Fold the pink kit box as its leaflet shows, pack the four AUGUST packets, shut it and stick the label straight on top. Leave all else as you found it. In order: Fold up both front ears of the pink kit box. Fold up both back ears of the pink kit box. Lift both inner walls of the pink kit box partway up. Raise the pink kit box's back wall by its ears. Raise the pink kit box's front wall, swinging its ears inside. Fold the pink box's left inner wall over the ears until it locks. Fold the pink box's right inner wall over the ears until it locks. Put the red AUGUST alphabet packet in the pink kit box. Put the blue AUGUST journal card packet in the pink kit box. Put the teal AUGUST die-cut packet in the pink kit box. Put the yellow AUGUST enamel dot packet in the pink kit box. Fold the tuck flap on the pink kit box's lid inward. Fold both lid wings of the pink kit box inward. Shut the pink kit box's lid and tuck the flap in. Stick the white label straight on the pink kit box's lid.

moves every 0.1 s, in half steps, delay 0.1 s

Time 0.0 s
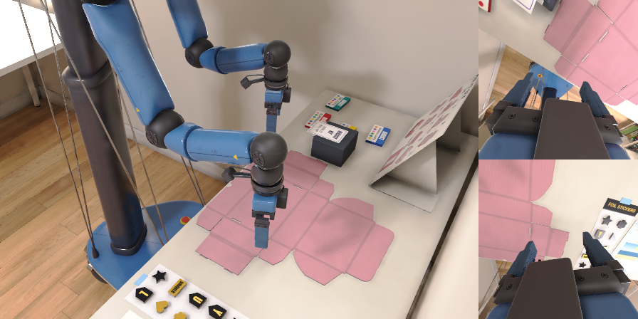C540 R512698426500600500480500402094e452661475 L525699534500600500480500402094e468664585

hold
B501499495
B505496483
B510491467
B515487452
B518484441
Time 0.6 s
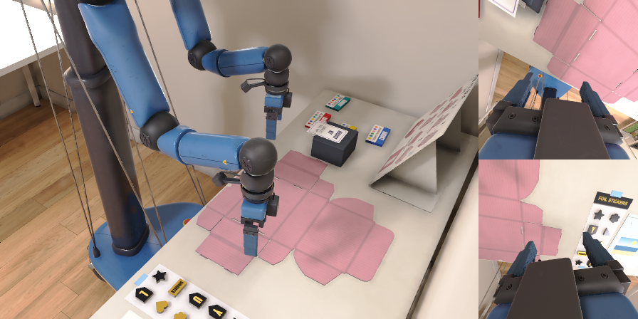C540 R504698417500600499473499404094e450661471 L525699524500600499473499404094e471664580

B519482435
B520481432
R497498501 B519481433
B517484440
B514487451
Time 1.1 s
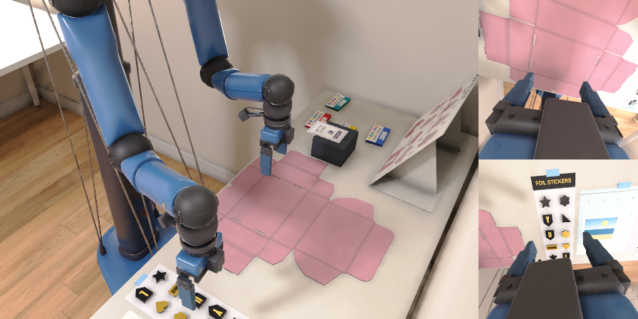C540 R474699385500600500450500413094e435661452 L521700483500600500450500413094e482664553

B510491464
B506495479
hold
hold
hold
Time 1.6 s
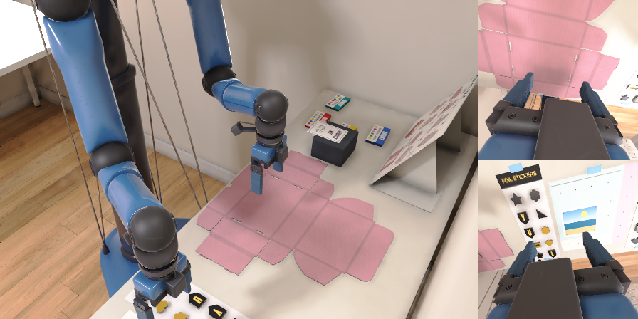C540 R461699376500600500442500418094e426661445 L516700469500600500442500418094e484664539

L499498502
hold
hold
hold
hold
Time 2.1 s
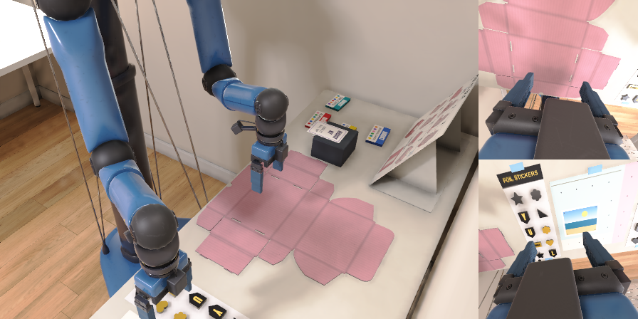C540 R461699376500600500442500418094e426661445 L516700470500600500442500418094e484664540

hold
hold
R500500500 L500500500
Re499490504 Le499488504
R500502500e496478505 L500502500e496478505
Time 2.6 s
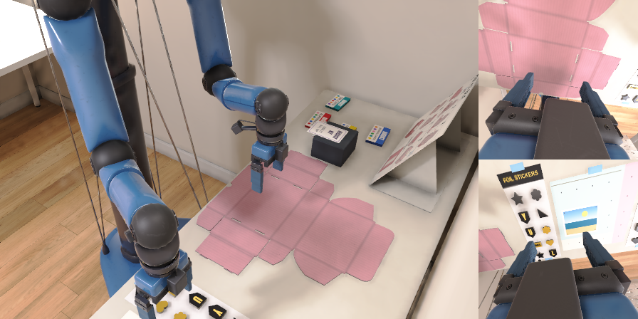C540 R461699376500600500442500418094e426661445 L516700470500600500442500418094e484664539

Re496472507 Le496472507
Re496470507 Le496470507
Re496468505 Le496468507
Re496468505 L500500500e496468507
R500500500e497472503 L500498500e498472506
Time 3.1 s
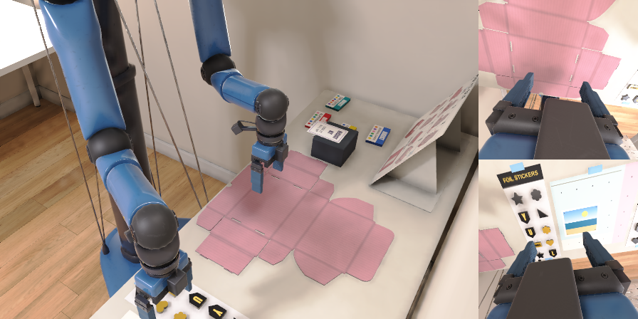C540 R461699376500600500442500418094e426654447 L516700470500600500442500418094e484657541

Re499478504 Le499478504
R500498500
hold
hold
hold
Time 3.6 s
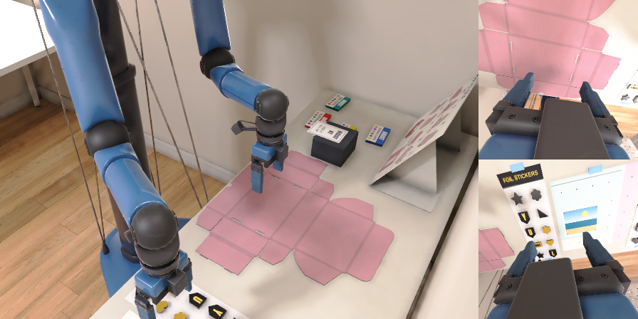C540 R461699376500600500442500418094e425649447 L516700470500600500442500418094e483652542

hold
R501502517500500500466 L498502512500500500466
R504508541 L500506525
R510514570501500498500 L503512545
R515516593 L504516562497500501500
R515520605503500499500 L504520575
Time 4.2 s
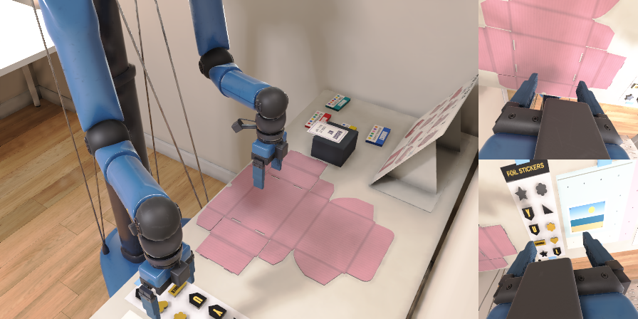C540 R462701385500600500442500418094e423652454 L517701475500600500442500418072e482654546

R514522609 L506522581497500501500
R516522610503500499500 L506524581
R517522608503500499500 L504524581499500502500
R515524607 L504524581499500502500
R515524607504500499500 L506524581497500501500
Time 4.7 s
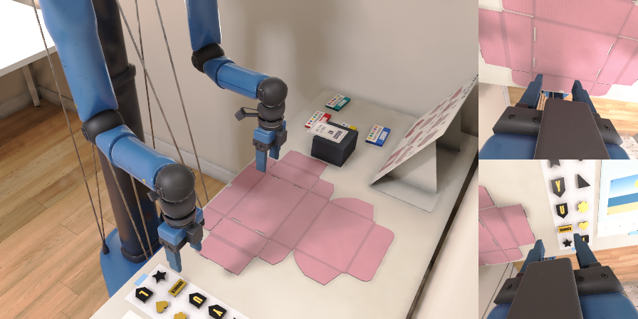C540 R467706414501600501442502418060e415657474 L518707497498600498442497418060e475657564

R517524608 L505524583
R517522608503500497500 L506524581
R516522610 L505526579500500500500
R517524608503498497500 L504528575497500501500
R515528599 L504532562
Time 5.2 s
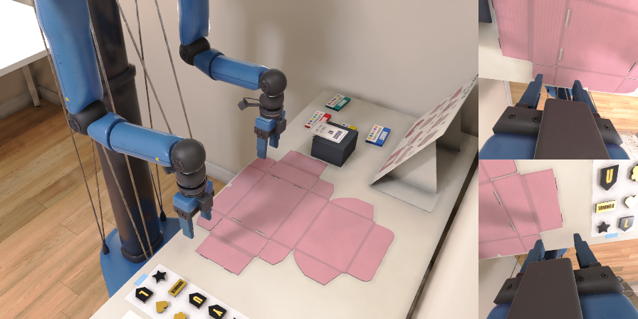C540 R471713444502600503442504419060e403658485 L520714519497600496442495419060e464657576

R514532588503500499500 L502536547
R511542564 L502540528
R507550538503500499500 L502540513
R503544516 L501532503
R501532504 L500522500
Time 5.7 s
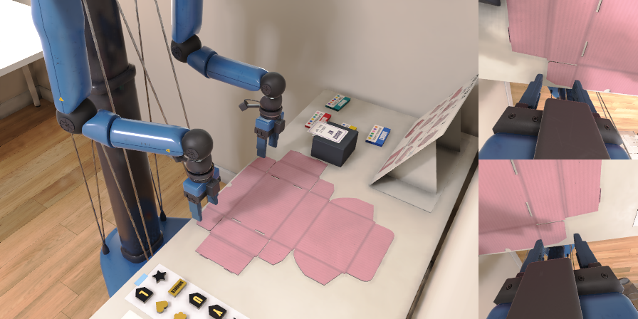C540 R475723464503600504443505418060e397657485 L521724530496600495442494419060e458656579

R500516500 L500510500
R500504500
hold
hold
R502516501 L500516500
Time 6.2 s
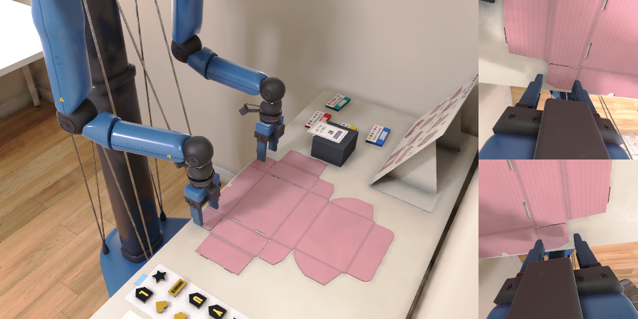C540 R475727465504600505443506418060e397657485 L521727530497600495442494419060e458657578

R503530503 L501530498
R503530503 L499530497
R501524503 L499524497
R500518500 L498518499
R500512500 L497512501
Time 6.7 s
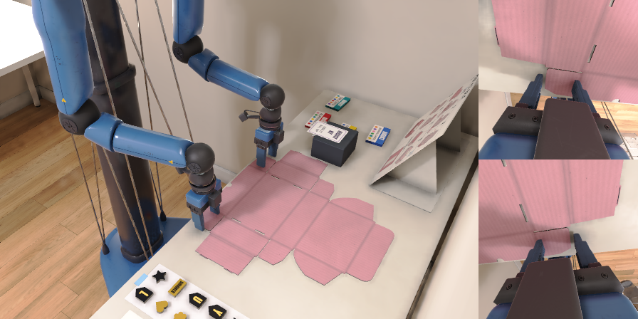C540 R475734466503600505443506418060e398657485 L521734530497600495442494419060e459657578

L500506500
R500504500
hold
hold
R505502506 L497502497
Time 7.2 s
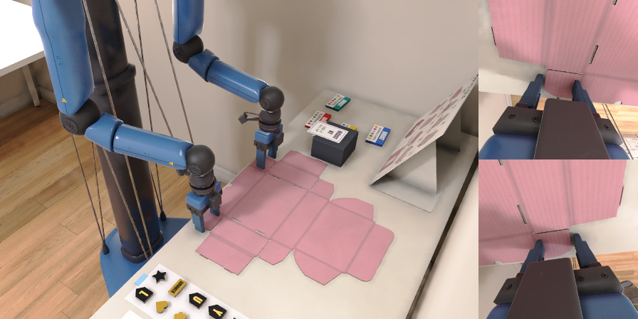C540 R475735465503600504443505418060e399657485 L521735530497600496442495419060e460657578

R507500511 L492500491
R508500513 L491500489
R507498511 L493500489
R506498508503500499500 L494500492
R506498508 L494498492
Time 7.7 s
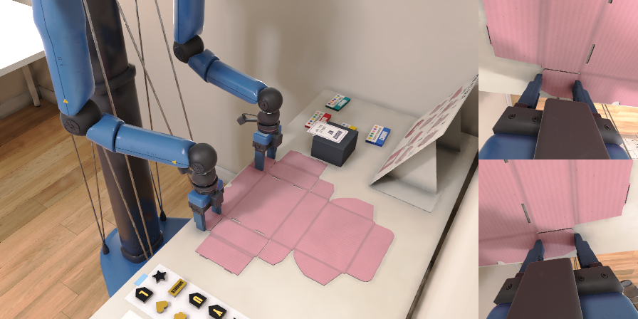C540 R476735467503600504443504418062e399657484 L520735529497600496442496418062e460657578

R506490508 L494490492
R508480509 L494480492
R509472511 L493474489
R511468512 L492470487
R514468517 L488468484
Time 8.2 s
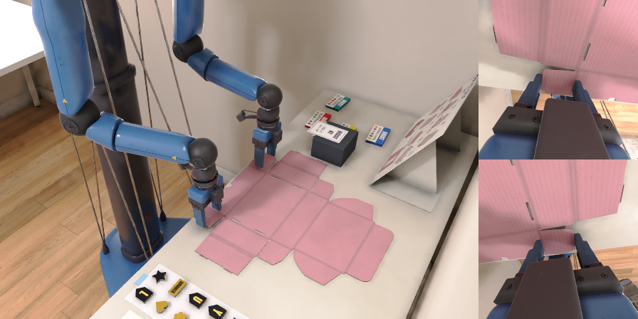C540 R476731468502600503442504418062e399657484 L519730528498600497442496418063e459657579

R514472517 L488474484
R506494506 L497498495
R496520492 L506522508
R493536487 L509536511
R495538490 L507538511
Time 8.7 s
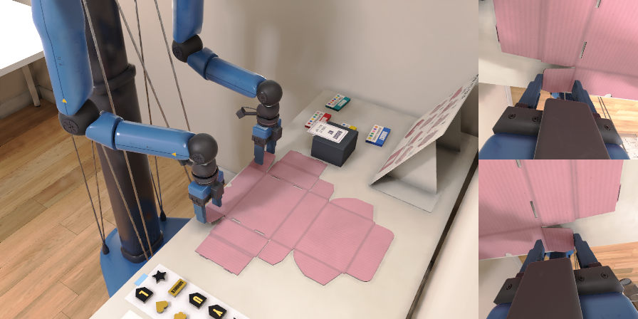C540 R476729468503600504443505418060e399657484 L519729528497600496442495418061e459657579

R499526496 L503526505
R501508503 L499508497
R506490508 L494490492
R508478513 L490478486
R513466519 L485468481
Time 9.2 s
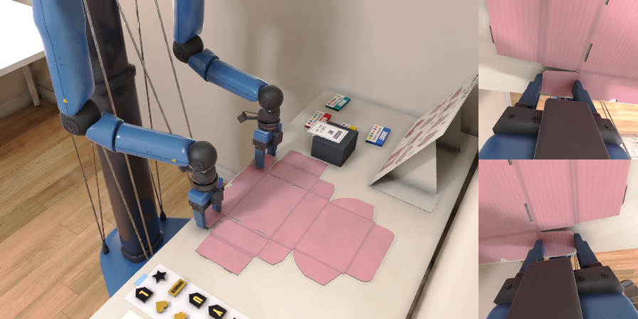C540 R477732467503600504443505418062e399657484 L520732528497600496442495419062e459657578

R519460527 L481462473
R526462537 L474464463
R532470546505500497478 L469470457495500503479
R529480541508500496500 L473480460492500506500
R526492537513500492500 L476492463489500509500
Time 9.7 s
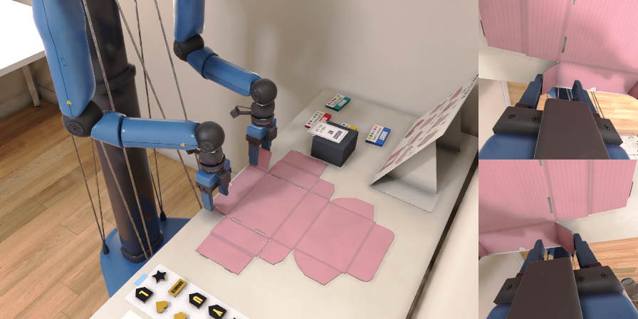C540 R482723475504600505442507418060e401658483 L514723520497600495442494419060e460657580

R526502537516500490500 L474500463484500510500
R525508539516500490500 L473508460484500512500
R524516537514500490500 L473518464486500510500
R521526532511500491500 L479524468487500508500
R516530522508500494500 L484530478492500506500
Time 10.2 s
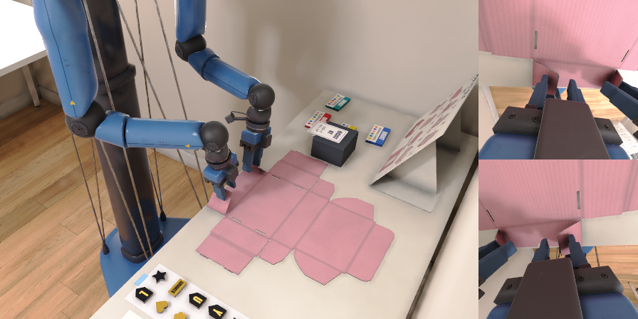C540 R489725485512598518444522420039e403658482 L507725510488598482444478420040e461657580

R510530516506500495500 L490530484494500505500
R506522508 L494522492
R503514505 L497512497
L498506499
R499498497 L500498500
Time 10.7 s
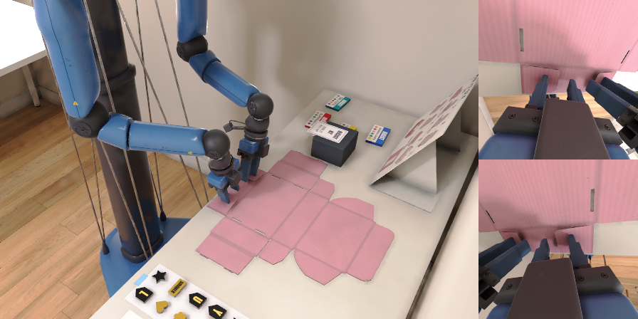C540 R491731489515597521444526421039e405658482 L505731507485597479444474421040e463657579

R493478489497500503500 L506478508505500497500
R486460479491500508500 L514460521511500493500
R475458465486500510500 L524460537514500490500
R471468453484500512520 L534468544516500488520
R485482453486500510500 L539480531514500490500
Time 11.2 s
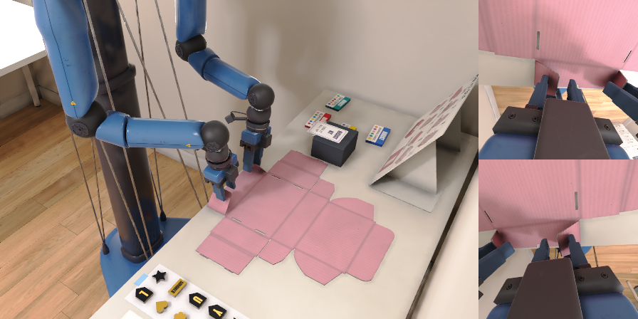C540 R487724483509599514443516420039e403658482 L509724513491599486443483420040e461657580

R507490456489500507500 L543490509510500495500
R527496446492500504500 L561496492508500496500
R545500430494500505500 L583498484506500495500
R554504421 L595504477505500497500
R561508419497500501500 L597508472
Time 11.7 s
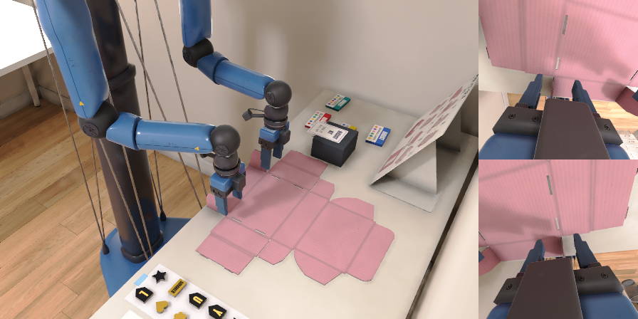C540 R493722467504600506442507419059e411658481 L526722513496600494442493419060e468658572

R563510419 L596510469
R562512423 L593512470
R556518429 L586518472
R551524438 L577522474
R544526447 L565528479
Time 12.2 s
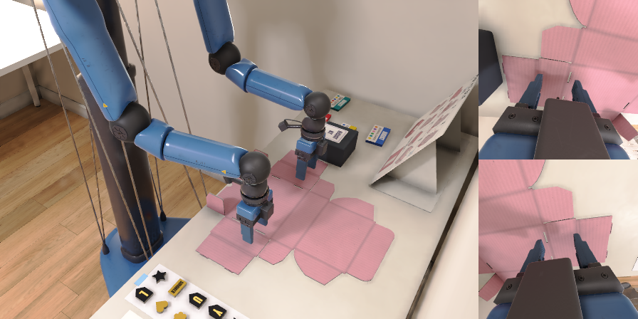C540 R509726446503600506442506419059e432654473 L551726505496600495442493419060e488655556

R537528455 L554528481
R527524469 L540524487
R517514480 L526514491
R507506490 L512506495
hold
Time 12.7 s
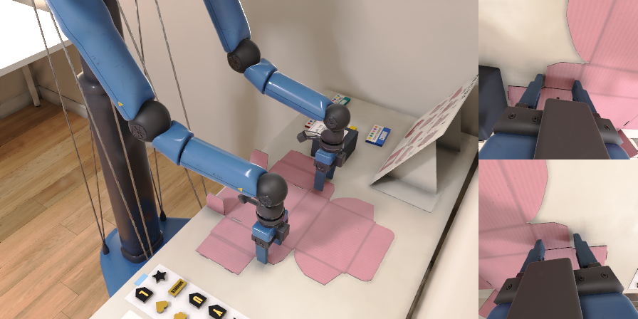C540 R517732436503600505442506419059e446648465 L563732501496600495442494419060e502649548

hold
hold
hold
hold
R503508503 L499508497
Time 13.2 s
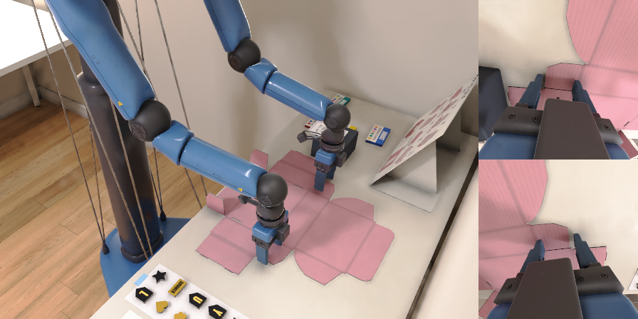C540 R517732436503600505442506419059e446648464 L563732501496600495442494419060e503649547

R506514508 L499514496
R506512508 L497512495
R506506506 L496506492
L494502492
R498500499 L493500489
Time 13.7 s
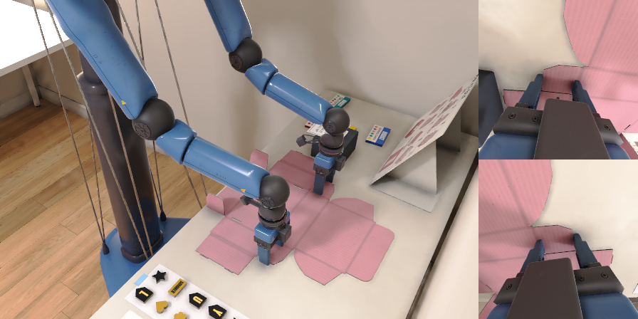C540 R518735437503600505442506419060e448647464 L562735500496600495442494419061e503648546

R492500487 L485500481
R484500476 L479500468
R475500465 L471500459
R473500460 L466498454
R474500463 L468498454
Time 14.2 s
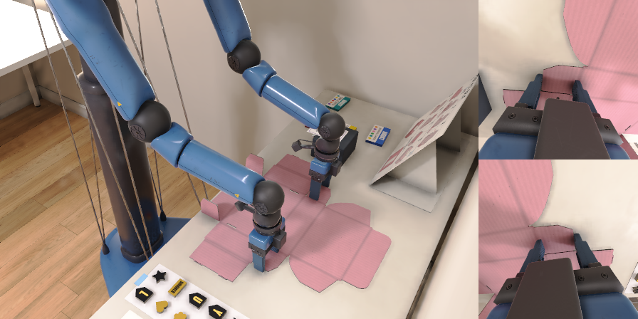C540 R514735431503600505442506419060e446647463 L557735493497600496442495418061e502648544

R478500470 L474500463
R488498486 L484500476
hold
R501500503
hold
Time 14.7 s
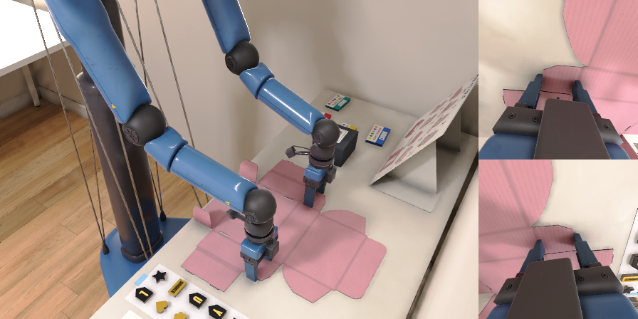C540 R510735425503600505442505419061e443648461 L553735487497600496442495418061e501647541

hold
R505500506 L495500494
R506500508 L494500492
L492500491
R506498508 L494498492
R505490510 L494490492
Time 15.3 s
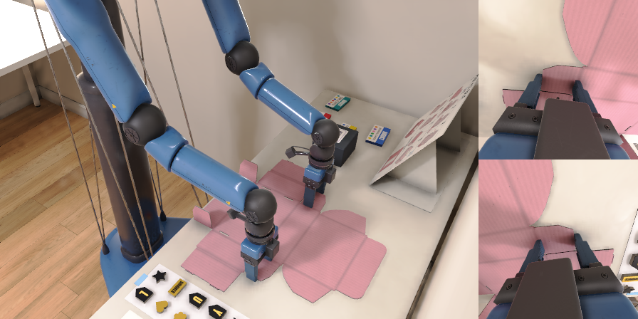C540 R510735425503600504442505419062e444648461 L553735487497600496442495418063e501647541

R505480510 L493480489
R507474513 L491472489
R508470515 L490470486
R511468518 L488468484
R511474518 L487474481
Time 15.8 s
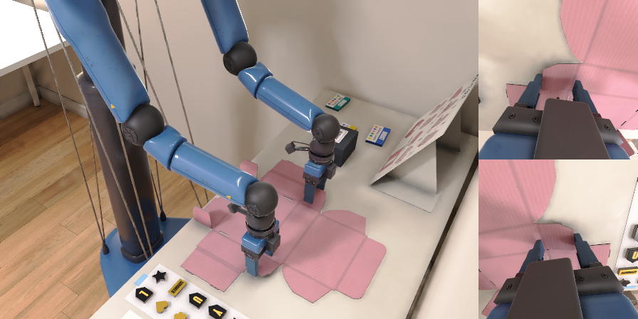C540 R510729426503600504442504419062e442649462 L553729486497600497442496418063e499648542

R505498506 L495498494
R494524492 L506524508
R492538487 L508538513
R493540489 L507538511497500501500
R497526497 L503526503
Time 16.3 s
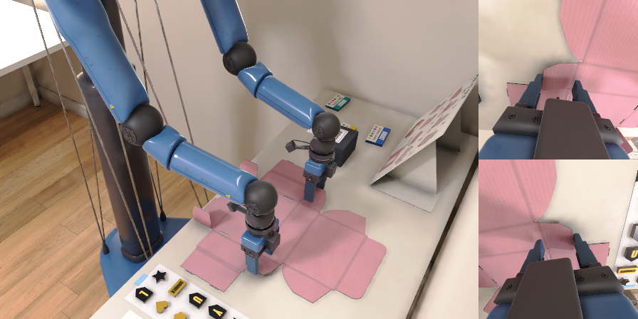C540 R510730426503600504442505419060e442649462 L553730487497600496442495418061e500648542

R501508504 L497508497
R505490510 L492490491
R508478515 L489478488
R512468521 L485466481
R518462529 L479460473
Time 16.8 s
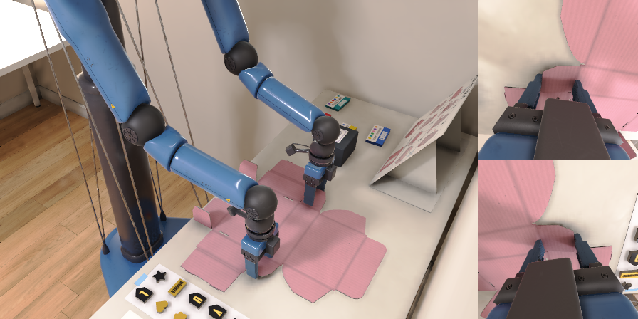C540 R510731426503600504442505419062e443649462 L553731486497600496443495418062e500648542

R525464539 L472464462
R530472545505500497479 L468472456497500503479
R529482541508500494500 L473482460492500506500
R526492537511500491500 L476492463487500508500
R525500539514500490500 L474500463486500510500
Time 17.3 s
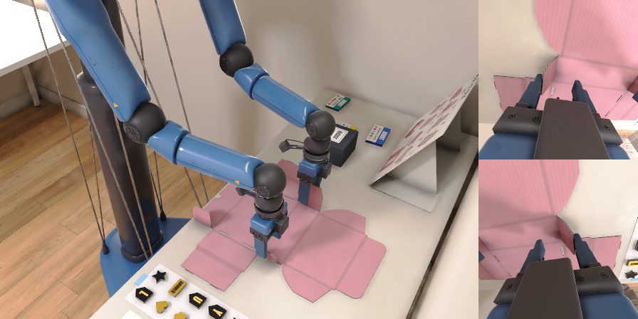C540 R516723435505600507442508419053e443649465 L546723478495600494443492419060e497649540

R527506540516500490500 L472508462486500510500
R524518537516500490500 L473518464486500510500
R522526530513500492500 L479526468487500508500
R516530522508500494500 L484530476490500505500
R512528516504500495500 L488528484495500503500
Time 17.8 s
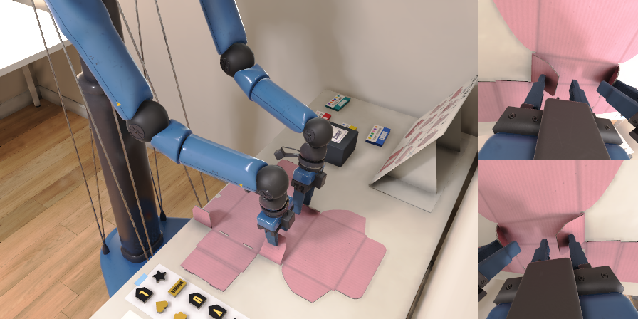C540 R523726445513597519444523421040e445648465 L540726468487597482444477420042e498647538

R505522510 L494522492497500501500
R501514504 L497514497
hold
R499498497 L501498503
R493478489496500505500 L507478511505500497500
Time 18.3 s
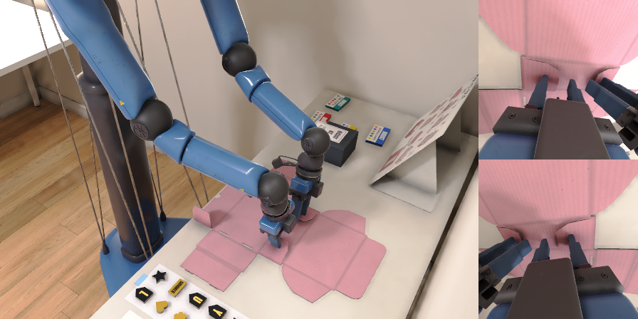C540 R525731447515597521444526421040e447647465 L538731466485597479444474421041e499646536

R486460479491500508500 L514460521511500493500
R475458465486500510500 L524458537514500490500
R463468457484500512520 L529468549516500488519
R461480471487500508500 L512480548513500492500
R454492492492500506500 L493490544508500494500
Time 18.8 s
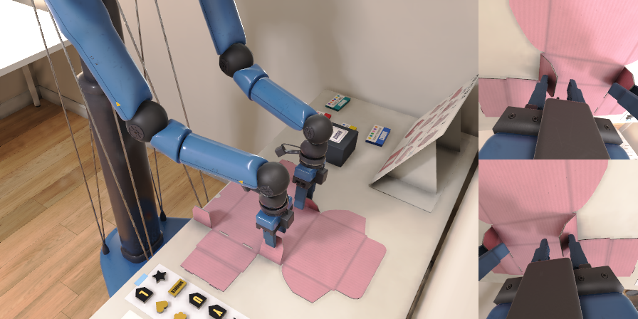C540 R519723440508599512443514419040e443649466 L543723473492599488443486419041e497648539

R437496495492500504500 L481496561508500496500
R416498488492500504500 L481498582508500496500
R405504476 L488504599
R402512465 L499512604
R408518461499500502500 L506518600
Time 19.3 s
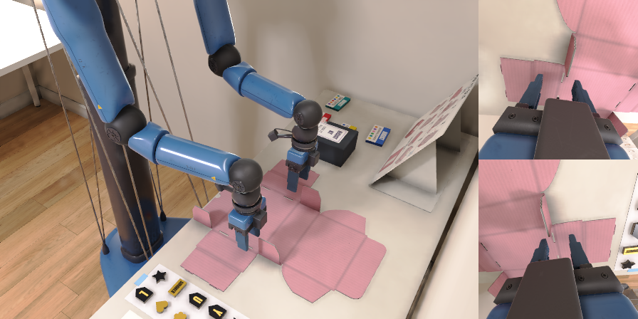C540 R500722436504600505442507419049e428655471 L540722492496600494443493418060e487655553

R415524457 L511524593
R432530458 L515532580
R449536463 L516536562503500499500
R467532473 L515530540
R478522483 L509522526
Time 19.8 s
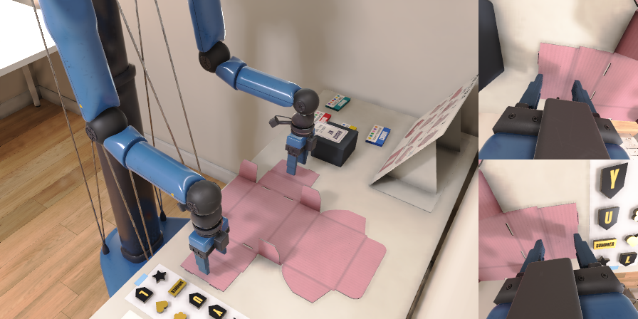C540 R479729425504600505442507419060e418657474 L543729516496600494443493418060e480657563

R490510491 L505512512
hold
R500500500
hold
R500502500 L500500500
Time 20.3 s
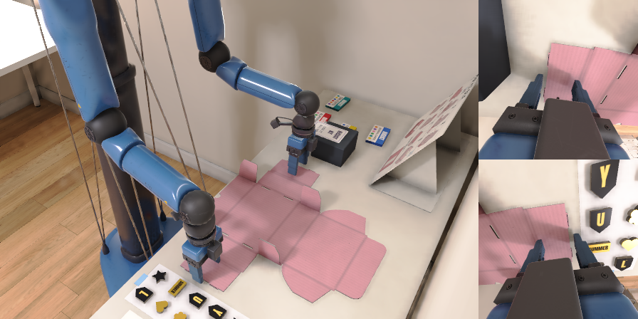C540 R476732423504600505442506419060e417657473 L545732519497600495442494418060e480657564

R501508503 L499508497
R502512507 L497514495
R503512509 L494512494
R505506510 L492506491
R507502511 L493502489
